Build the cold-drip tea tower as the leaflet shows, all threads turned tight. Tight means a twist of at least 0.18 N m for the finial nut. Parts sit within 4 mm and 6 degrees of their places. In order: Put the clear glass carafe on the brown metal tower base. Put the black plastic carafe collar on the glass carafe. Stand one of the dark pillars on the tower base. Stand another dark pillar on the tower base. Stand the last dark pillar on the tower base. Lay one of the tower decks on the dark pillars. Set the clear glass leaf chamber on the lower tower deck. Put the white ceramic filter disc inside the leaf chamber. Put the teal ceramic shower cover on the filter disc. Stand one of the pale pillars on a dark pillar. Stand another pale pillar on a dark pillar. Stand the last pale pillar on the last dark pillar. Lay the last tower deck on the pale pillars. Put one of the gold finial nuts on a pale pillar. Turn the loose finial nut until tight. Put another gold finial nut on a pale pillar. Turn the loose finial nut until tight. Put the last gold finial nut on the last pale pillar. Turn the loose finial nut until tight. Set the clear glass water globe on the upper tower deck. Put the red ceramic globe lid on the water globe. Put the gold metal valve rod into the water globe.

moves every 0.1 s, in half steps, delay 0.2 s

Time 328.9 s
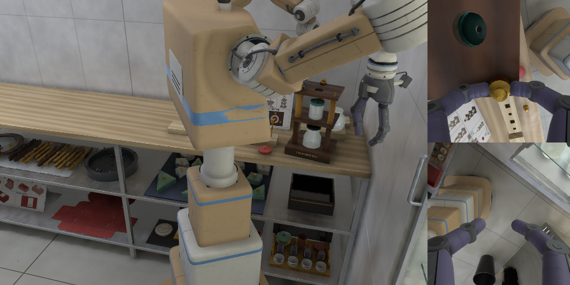C529 R583602445500600500530500404033t500475646i500524647e562523395 L581635604501600500461500408023t500521630i500482631e535539623

L496498500500378500500t500503500
L496498500500378500500t500501500i500498500
L496498500500378500500i500498500
L496498500498376499500t500499500
L496498498498378499500e502510501
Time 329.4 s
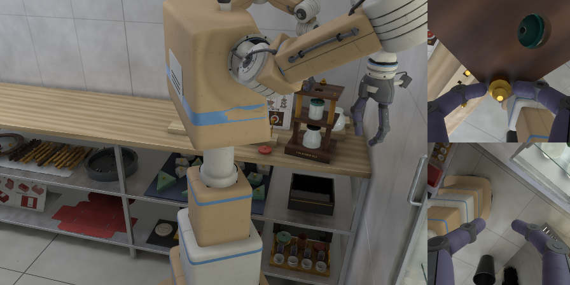C529 R583602445500600500530500404033t500475646i500524647e562523395 L581635604500600500565500424030t500524630i500478631e535545625

L496498498500376500500e505500494
L496496498500376500500
L498496499500376500500e505500496
L498498499500376500500
L498498499500374500500e505498494
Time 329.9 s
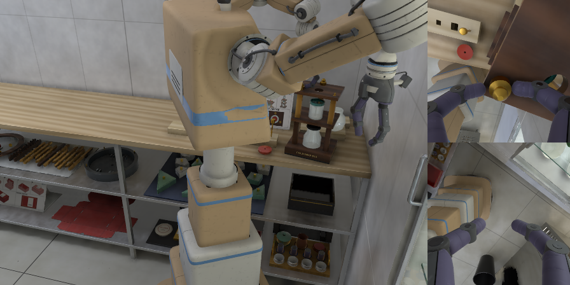C529 R583602445500600500530500404033t500475646i500524647e562523395 L581635604501600500597499523030t500523630i500477631e535546626

L496498498498376499500e505498494
L496496498498378499500e505498494
L498496499498376499500e505500496
L500498500498374499500e505500494
L500498500500376500500e505500494
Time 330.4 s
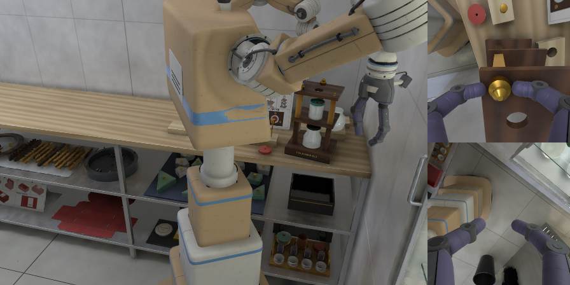C529 R583602445500600500530500404033t500475646i500524647e562523395 L581635604501600500522500598030t500523630i500477631e535545626

L497498501499378502500
L497496501498376499500e504502497
L497498501498378499500
L497496501500376500500e502496496
L497498501500374500500
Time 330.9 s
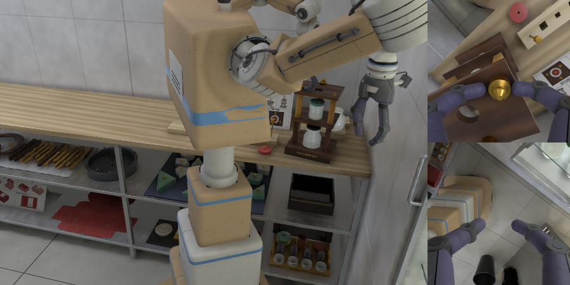C529 R583602445500600500530500404033t500475646i500524647e562523395 L581635604501600500423500563030t500523630i500477631e535546626

L499496502500378500500e502496496
L496498503498378499500
L496498503498386499500e503506499
L497498501500426500500
L497496501500472500500
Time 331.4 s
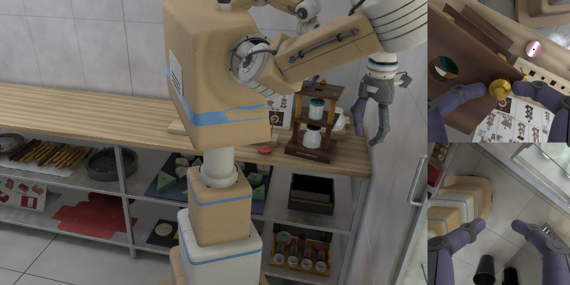C529 R583602445500600500530500404033t500475646i500524647e562523395 L581635604500600500409500460030t500523630i500477631e535547626

hold
hold
L496498498t500495500i500505500
L496500498500502500500
Li500505500
L498498499500504500500t500502500i500505500
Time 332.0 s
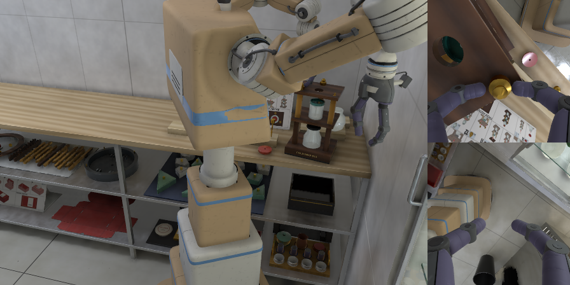C529 R583602445500600500530500404033t500475646i500524647e562523395 L581635604500600500414500449026t500521630i500479631e535547626

L498498499500514500500t500501499i500502499
L498498499500530500500t500498498i500505497
L498498499500564500500t500494497i500507496
L498498499500598500500i500507496
L496496498500616500500t500493498i500508497e504480488
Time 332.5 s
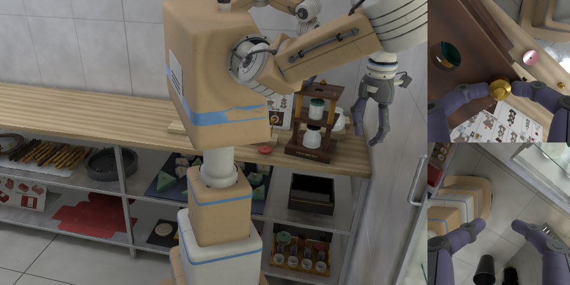C529 R583602445500600500530500404033t500475646i500524647e562523395 L581635604500600500407500463022t500521630i500482630e536546625

L496496498500622500500
L496496498500620500500
L496498498500620500500i500509496
L496498500500622500500
L496496500500622500500e502496496
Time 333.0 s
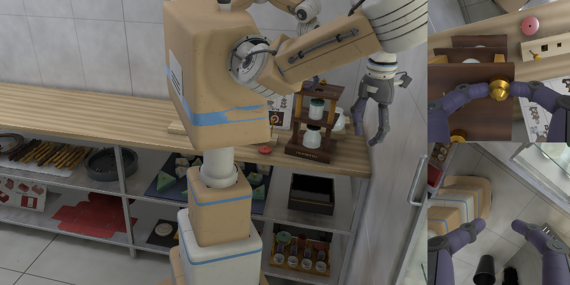C529 R583602445500600500530500404033t500475646i500524647e562523395 L581635604500600500421500561021t500519630i500482630e536542623

L496498498500622500500
L496498500500622500500e503502499
L496498500500620500500e502506501
L496498500500624500500
L497496501500620500500e501500498
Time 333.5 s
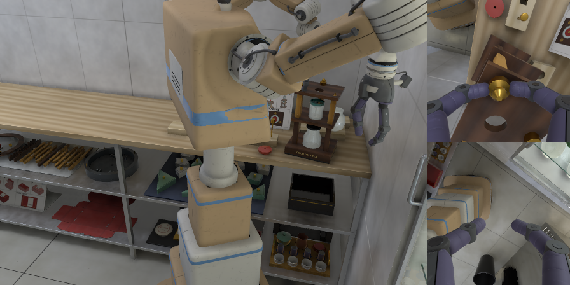C529 R583602445500600500530500404033t500475646i500524647e562523395 L581635604500600500519500598021t500519630i500482630e536541623

L497496501500620500500
L496498500500620500500e502506501
L496498500501622498500
L496498503498622499500e502506501
L497496501500622500500
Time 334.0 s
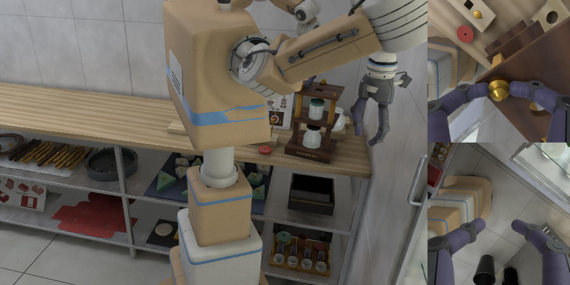C529 R583602445500600500530500404033t500475646i500524647e562523395 L581636604500600500596500530020t500519630i500483630e536541623

L497498501500620500500e504502497
L497498501501620498500
L497498501500624500500e503506499
L497498501500620500500
L499498502500622500500e503506499
